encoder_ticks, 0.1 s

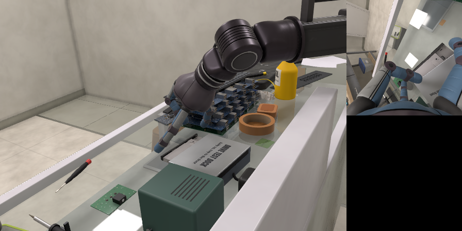R joints 44 103 103 -35 -62 -121, 513 -617 102, -1 -69 -72, 6 72 -69, 127, tips 0 29 103, 80 54 136, -78 44 141. Torso joints 559. Camera 1038 -217 400, -74 -54 -40, -56 82 -7
2546,103,103,1649,1343,671,127,0,29,103,80,54,136,-78,44,141,559

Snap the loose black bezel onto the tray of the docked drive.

2546,103,103,1646,1343,673,127,0,29,103,80,54,136,-78,45,142,587
